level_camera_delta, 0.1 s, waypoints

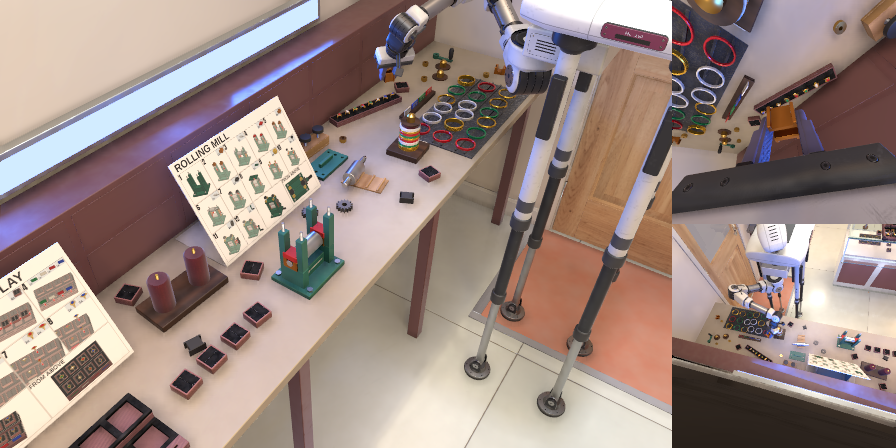R 165 882 1714, -12 88 46, -96 1 -27, 31. Base. Camera 1110, 0 66 75, 100 0 0

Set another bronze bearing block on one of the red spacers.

R455499414500495501469 B500499500
